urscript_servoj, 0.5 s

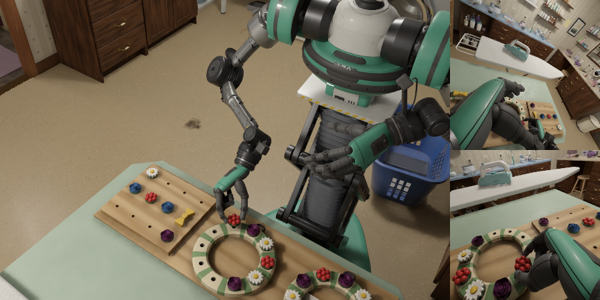R joints 17 37 -47 114 -10 -63 118, 498 -97 72, 46 50 -73, 74 -67 1, 17, tips 15 24 124, 15 68 125, 7 45 63, -10 43 55, -22 41 51. L joints 27 45 -10 132 71 -65 77, 432 76 374, -2 -90 -44, -99 -3 12, 96, tips 15 12 123, 21 -106 124, 4 -106 125, -13 -107 122, -28 -104 102. Torso joints 330. Camera 1141 282 1021, -61 -39 -69, -54 84 1
servoj([0.3024, 0.6473, -0.8197, 1.9931, -0.1718, -1.0950, 2.0579]) # right
rq_move(209) # right
set_thumb([0.015, 0.024, 0.124]) # right
set_index([0.015, 0.068, 0.125]) # right
set_middle([0.007, 0.045, 0.063]) # right
set_ring([-0.010, 0.043, 0.055]) # right
set_little([-0.022, 0.041, 0.051]) # right
servoj([0.4776, 0.7938, -0.1753, 2.2962, 1.2429, -1.1387, 1.3494]) # left
rq_move(0) # left
set_thumb([0.015, 0.012, 0.123]) # left
set_index([0.021, -0.106, 0.124]) # left
set_middle([0.004, -0.106, 0.125]) # left
set_ring([-0.013, -0.107, 0.122]) # left
set_little([-0.028, -0.104, 0.102]) # left
set_torso([0.330])

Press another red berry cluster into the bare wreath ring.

servoj([0.2882, 0.6353, -0.8250, 1.9561, -0.2000, -1.0609, 2.0724]) # right
rq_move(248) # right
set_thumb([0.017, 0.041, 0.120]) # right
set_index([0.017, 0.051, 0.120]) # right
set_ring([-0.010, 0.044, 0.055]) # right
set_little([-0.021, 0.041, 0.051]) # right
